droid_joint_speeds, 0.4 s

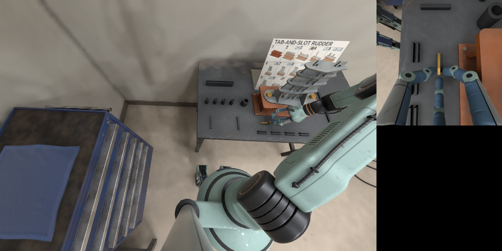R joints 46 53 87 29 62 -37, 364 -289 811, 0 50 -86, 87 -43 -25, 16, tips 0 -16 147, 14 8 146, -14 8 147. Torso joints 276. Base. Camera 29 213 1500, 37 2 -93, 5 -100 0

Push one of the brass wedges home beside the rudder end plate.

[-0.01, 0.11, -0.02, 0.03, -0.09, -0.04, 0.88, 0.000, 0.000, 0.000, 0.000, 0.000, 0.000, 0.000, 0.000, 0.000, 0.000, 0.000, 0.000, 0.000]
